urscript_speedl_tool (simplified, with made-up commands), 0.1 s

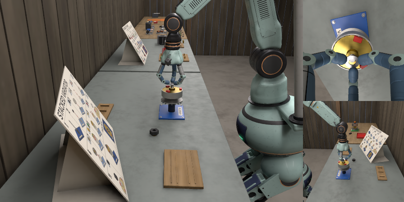R 85 377 1151, 0 100 -1, -70 1 71, 21, tips 0 -21 133, 15 9 133, -15 8 133. Base. Camera 512, 0 37 93, 100 0 0

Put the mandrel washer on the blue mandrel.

speedl(in_tool([0.002, 0.001, 0.033, 0.00, 0.00, 0.00]), a=5)
rq_move(245)
set_thumb([0.000, 0.000, 0.000])
set_index([0.000, 0.000, 0.000])
set_middle([0.000, 0.000, 0.000])
set_base([0.000, 0.000, 0.00])
